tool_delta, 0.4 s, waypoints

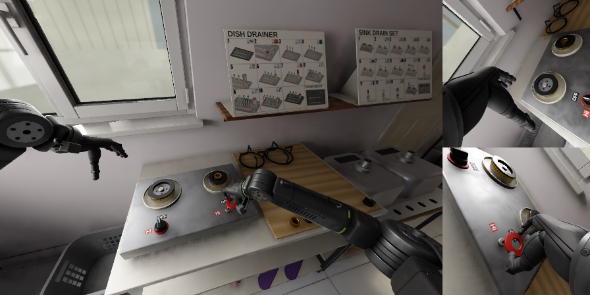R 43 493 344, 1 100 0, -68 1 74, 26, tips 13 14 90, 13 67 91, 5 37 53, -8 36 47, -19 35 42. L -326 288 333, 0 100 0, -23 0 -97, 81, tips 13 10 103, 18 -89 104, 3 -90 105, -11 -90 102, -24 -88 86. Base. Camera 1374, 0 56 83, 100 0 0

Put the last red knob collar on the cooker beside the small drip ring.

R514510509499501493486t500504499i501494499m500500500r500500500l500500500 L501500500500500500500 B500500500
